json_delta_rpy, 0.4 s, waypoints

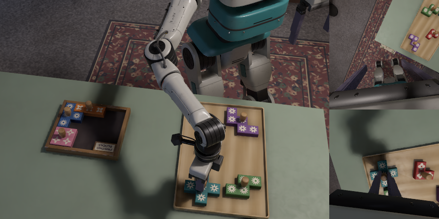R 553 -478 44, 0 0 -100, -63 78 0, 21. L 345 14 282, 0 0 -100, 0 -100 0, 128. Base. Camera 1021 -834 1098, -57 28 -77, 44 90 0

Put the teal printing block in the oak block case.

{"right": {"position": {"x": -2.0, "y": -1.3, "z": 33.1}, "grip": 0.00}, "left": {"position": {"x": -0.1, "y": -1.0, "z": -0.1}}, "base": {"forward": -0.1, "left": 0.0, "turn_left": 0.0}}
